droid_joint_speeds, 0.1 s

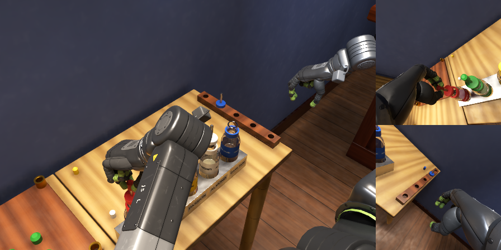R joints 111 66 -102 127 -109 62 -132, 437 -218 123, 0 0 -100, 95 31 0, 45, tips 15 17 124, 23 76 125, 6 77 126, -10 40 66, -21 39 59. L joints 143 81 -114 130 71 -97 62, 378 390 223, -1 17 -99, -92 -38 -6, 4, tips 14 -36 124, 23 -55 125, 5 -55 125, -10 -43 56, -22 -42 51. Torso joints 265. Base. Camera -27 530 775, 60 -41 -69, -56 -83 0

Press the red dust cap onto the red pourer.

[0.00, 0.01, 0.00, 0.01, 0.00, 0.00, 0.00, 0.53, 0.000, 0.000, 0.000, 0.000, 0.000, 0.000, 0.000, 0.000, 0.000, 0.000, 0.000, 0.000, 0.000, 0.000, 0.000, 0.00, 0.00, 0.01, 0.01, 0.00, -0.01, 0.01, 1.00, 0.000, 0.000, 0.000, 0.000, 0.000, 0.000, 0.000, 0.000, 0.000, 0.000, 0.000, 0.000, 0.000, 0.000, 0.000, 0.000, 0.000, 0.000, 0.00]
